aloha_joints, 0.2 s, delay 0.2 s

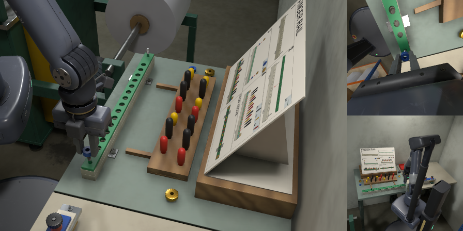R joints 35 32 116 0 31 -101, 325 -184 88, 0 -1 -100, 92 -40 1, 23. Torso joints 514. Base. Camera 389 -804 745, 15 72 -67, 99 -16 4
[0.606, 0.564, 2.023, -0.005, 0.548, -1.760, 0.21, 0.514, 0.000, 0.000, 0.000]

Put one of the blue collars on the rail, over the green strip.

[0.606, 0.597, 2.046, 0.006, 0.466, -1.769, 0.10, 0.514, 0.000, 0.000, 0.000]
